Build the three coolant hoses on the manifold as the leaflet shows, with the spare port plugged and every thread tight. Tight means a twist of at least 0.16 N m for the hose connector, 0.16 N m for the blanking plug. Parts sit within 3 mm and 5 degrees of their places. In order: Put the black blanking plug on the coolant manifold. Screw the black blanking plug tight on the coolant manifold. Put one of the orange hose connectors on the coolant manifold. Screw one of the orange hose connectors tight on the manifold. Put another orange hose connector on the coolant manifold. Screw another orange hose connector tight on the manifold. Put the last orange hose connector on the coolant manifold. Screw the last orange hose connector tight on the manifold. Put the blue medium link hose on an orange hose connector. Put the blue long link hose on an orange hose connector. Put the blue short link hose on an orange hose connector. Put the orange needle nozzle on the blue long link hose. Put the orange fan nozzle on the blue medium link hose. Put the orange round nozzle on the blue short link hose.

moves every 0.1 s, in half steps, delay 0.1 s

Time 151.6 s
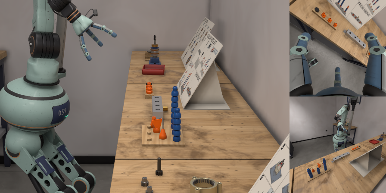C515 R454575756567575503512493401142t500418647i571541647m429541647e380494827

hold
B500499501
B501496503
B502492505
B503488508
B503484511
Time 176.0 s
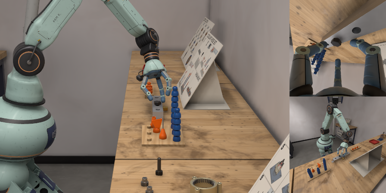C515 R517616705521582447595494530065t500461647i538520647m466520646e442506720

R501480498500478522500
R499486497501472530500
R500488500503466535500
R498492499503462535500
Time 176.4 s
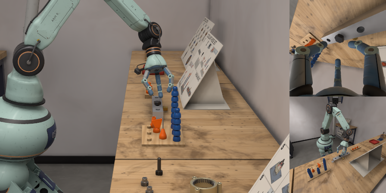C515 R516612705514586452586514549062t500461647i534519646m466520646e441505718

R501494498506460534500
R501496498508458533500
R499498497510456529500
R499500497511456528500
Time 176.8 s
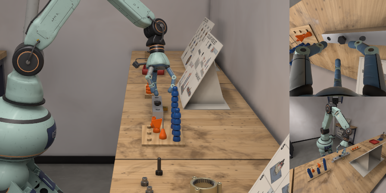C515 R516611705506591460561528574062t500461647i534519646m466520646e442505716

R499500497512456526500
R499500497515454525500
R499498497515454523500
R499500497515454520500
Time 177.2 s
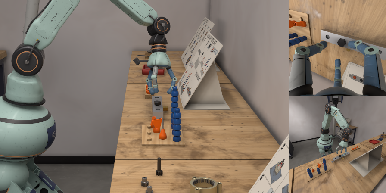C515 R516611705501595469531529591062t500461647i534519646m466520646e442505714

R498500499516452517500
R497500496517450515500
R497500496518450513500
R499500497518450509500
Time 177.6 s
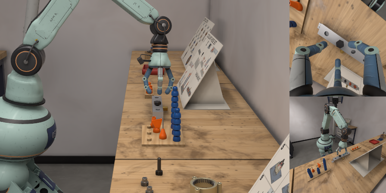C515 R515611704498598480492519598062t500461647i534519646m466520646e442505712

R499498497519450507500
R497498496518452504500
R499500497517456502500
R498500499513462500500
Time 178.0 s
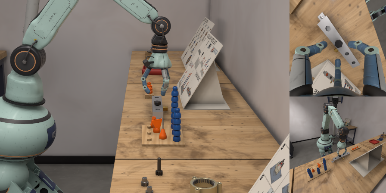C515 R515611704499600494453504588062t500461647i534519646m466520646e441504708

R498500499510470498500
R496500498507480499500
R496500498504486500500
hold
